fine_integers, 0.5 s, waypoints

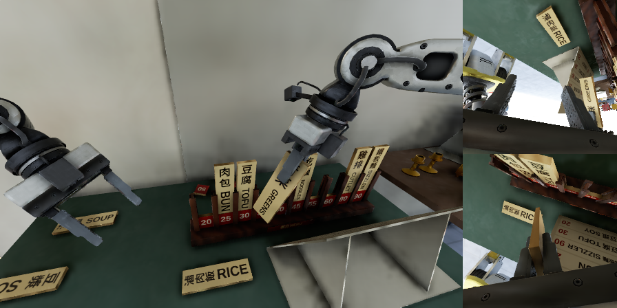R 380 -186 281, 11 31 -95, 50 -84 -21, 10. L 367 128 251, -31 -61 -73, 70 -67 25, 66. Base. Camera 128 -19 497, 84 -18 -51, -21 -98 0
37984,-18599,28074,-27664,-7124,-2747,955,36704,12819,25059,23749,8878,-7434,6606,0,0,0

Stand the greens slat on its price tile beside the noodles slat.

40645,-21474,30713,-25541,-16912,-1563,0,31461,25329,18107,27959,4659,-4925,6606,8,0,0
